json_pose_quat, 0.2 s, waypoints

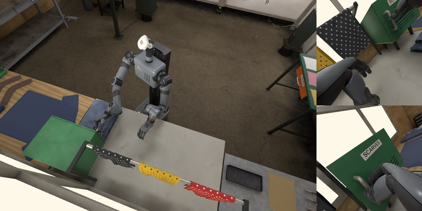R 771 143 1118, 66 71 -25, 73 -68 1, 3, tips 17 37 123, 24 55 124, 6 57 125, -13 56 121. L 538 381 1039, 24 2 -97, -97 -11 -24, 62, tips 17 -7 123, 27 -86 124, 6 -86 125, -16 -86 121. Base. Camera 849 749 2290, -41 -31 -86, -66 75 5
{"right": {"position": [0.771, 0.143, 1.118], "rotation": [0.241, -0.724, -0.319, -0.562], "gripper": 0.003, "thumb": [0.017, 0.037, 0.123], "index": [0.024, 0.055, 0.124], "middle": [0.006, 0.057, 0.125], "ring": [-0.013, 0.056, 0.121]}, "left": {"position": [0.538, 0.381, 1.039], "rotation": [0.086, -0.740, 0.662, -0.084], "gripper": 0.062, "thumb": [0.017, -0.007, 0.123], "index": [0.027, -0.086, 0.124], "middle": [0.006, -0.086, 0.125], "ring": [-0.016, -0.086, 0.121]}, "base": [0.000, 0.000, 0.000]}

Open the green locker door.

{"right": {"position": [0.767, 0.142, 1.118], "rotation": [0.245, -0.726, -0.316, -0.559], "gripper": 0.000, "thumb": [0.023, 0.074, 0.103], "index": [0.022, 0.034, 0.113], "middle": [0.006, 0.044, 0.119], "ring": [-0.013, 0.050, 0.119]}, "left": {"position": [0.537, 0.381, 1.040], "gripper": 0.063, "middle": [0.006, -0.087, 0.125]}}
